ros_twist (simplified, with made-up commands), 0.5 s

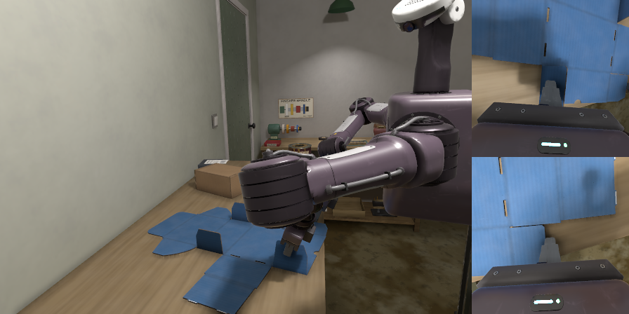R 367 -205 14, 34 0 -94, -1 -100 -1, 0. L 366 103 57, 34 -24 -91, -1 -97 25, 0. Base. Camera 117 844 519, 46 -86 -23, -89 -46 -5

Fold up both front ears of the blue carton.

right_twist: {linear: {x: 0.000, y: 0.034, z: 0.062}, angular: {x: 0.00, y: 0.00, z: 0.00}}
right_gripper: {position: 0.000}
left_twist: {linear: {x: -0.002, y: -0.066, z: -0.065}, angular: {x: -0.29, y: 0.01, z: 0.00}}
left_gripper: {position: 0.000}
cmd_vel: {linear: {x: 0.000, y: 0.000}, angular: {z: 0.000}}
